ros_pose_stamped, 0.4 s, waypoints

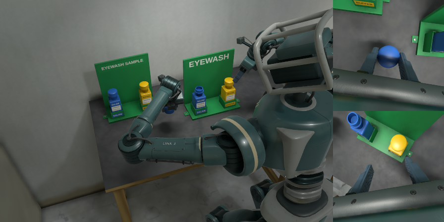R 407 -120 219, 37 20 -91, 46 -89 -1, 68. L 499 187 114, 39 -15 -91, -35 -94 0, 43. Base. Camera -393 670 997, 66 -35 -66, -51 -86 -6
right_pose: {position: {x: 0.4065, y: -0.1200, z: 0.2193}, orientation: {x: -0.950, y: -0.229, z: -0.207, w: 0.053}}
right_gripper: {position: 0.0676}
left_pose: {position: {x: 0.4989, y: 0.1874, z: 0.1141}, orientation: {x: 0.961, y: -0.176, z: 0.208, w: 0.040}}
left_gripper: {position: 0.0428}
base: {forward: 0.0000, left: 0.0000, turn_left: 0.000}

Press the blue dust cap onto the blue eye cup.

right_pose: {position: {x: 0.4065, y: -0.1200, z: 0.2195}, orientation: {x: -0.950, y: -0.229, z: -0.207, w: 0.053}}
left_pose: {position: {x: 0.4596, y: 0.0451, z: 0.1858}, orientation: {x: 0.948, y: -0.240, z: 0.204, w: 0.055}}
left_gripper: {position: 0.0328}
base: {forward: -0.0002, left: 0.0000, turn_left: 0.000}
